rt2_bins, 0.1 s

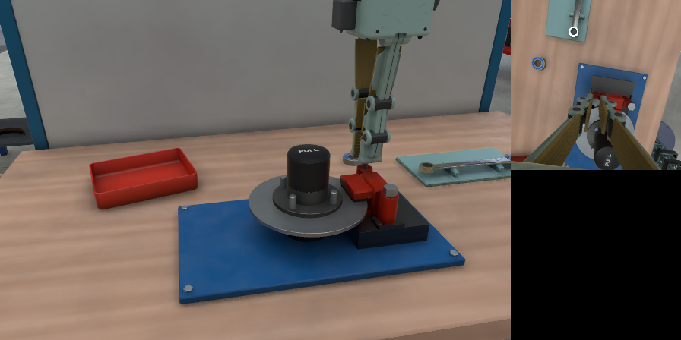R 695 -560 121, -1 0 -100, -100 -3 1, 15. Camera 144 -305 372, 89 -14 -44, -16 -99 -3

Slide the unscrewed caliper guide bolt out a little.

0 128 126 128 128 128 128 255
